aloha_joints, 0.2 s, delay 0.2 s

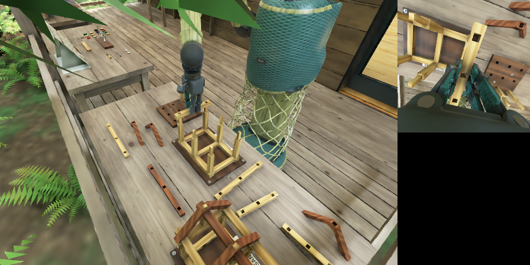R joints 135 7 37 97 -38 -54 57, 738 21 194, 0 0 -100, -14 -99 0, 20. Torso joints 591. Base. Camera 1229 564 743, -50 -52 -69, -72 70 0
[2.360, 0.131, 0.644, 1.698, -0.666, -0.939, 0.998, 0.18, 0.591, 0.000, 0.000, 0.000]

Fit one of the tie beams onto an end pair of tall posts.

[2.334, 0.127, 0.638, 1.704, -0.689, -0.911, 1.013, 0.09, 0.591, 0.000, 0.000, 0.000]
